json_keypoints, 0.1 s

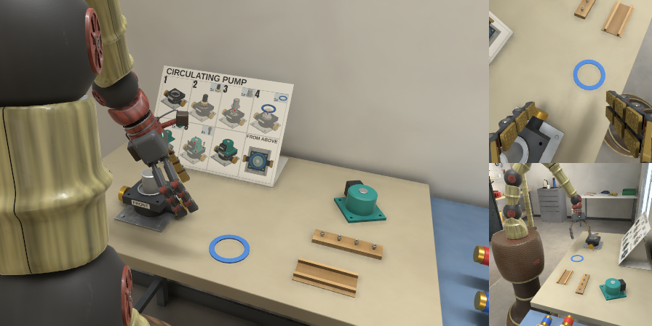R 454 250 124, 32 -30 -90, -70 -71 -1, 115. Base. Camera -78 -266 618, 72 49 -49, 58 -81 4
{"arm": {"points": [415.4, 286.0, 231.8, 501.3, 297.6, 124.8, 406.4, 201.8, 123.2]}, "base": [0.0, 0.0, 0.000]}

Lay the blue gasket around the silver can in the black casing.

{"arm": {"points": [446.0, 238.9, 222.0, 523.0, 242.6, 108.0, 406.4, 174.9, 106.7]}}
